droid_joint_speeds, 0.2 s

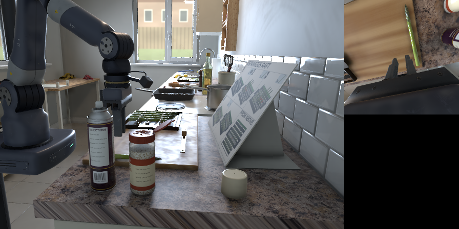R joints 22 26 91 0 62 -24, 448 -159 77, 1 0 -100, 2 -100 0, 22. Torso joints 496. Base. Camera 652 -812 285, -9 97 -23, 100 10 1

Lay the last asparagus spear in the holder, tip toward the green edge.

[0.33, 0.15, -0.23, 0.00, 0.11, -0.37, 0.80, 0.000, 0.000, 0.000, 0.00]
